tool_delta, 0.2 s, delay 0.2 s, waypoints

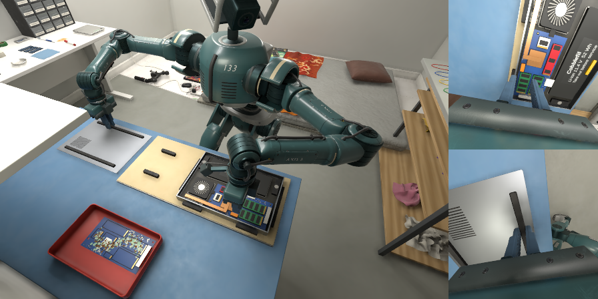R -495 620 729, 0 100 -1, 40 1 92, 12. L 43 542 306, 1 100 -1, 39 1 92, 30. Base. Camera 637, 0 73 69, 100 0 0

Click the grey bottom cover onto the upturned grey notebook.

R500500490501501500488 L500501499499501500500 B500500500
